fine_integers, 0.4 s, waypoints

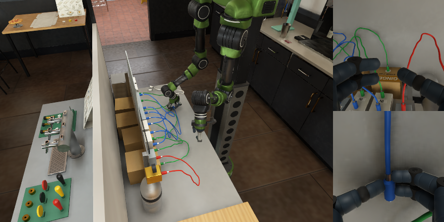R 251 -216 -1, 1 -8 -100, 100 3 0, 7, tips 0 -12 127, 12 11 129, -12 13 130. L 310 417 351, 0 -18 -98, 20 96 -18, 23, tips 0 20 130, 12 -19 130, -12 -19 131. Base. Camera 657 1143 1229, -18 -73 -66, -97 26 -2
25051,-21570,-133,21458,22113,-783,735,0,-1226,12651,1152,1107,12912,-1152,1331,13045,30952,41711,35082,3126,30973,-2832,2251,0,2037,12969,1152,-1924,13042,-1152,-1923,13053,0,0,0

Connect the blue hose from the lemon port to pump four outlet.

25121,-21569,2544,21219,22456,-742,0,0,304,11658,1152,-138,12209,-1152,-176,12166,30975,41701,35077,3126,30979,-2830,2238,0,2065,12959,1151,-1955,13042,-1152,-1896,13040,-3,-1,0
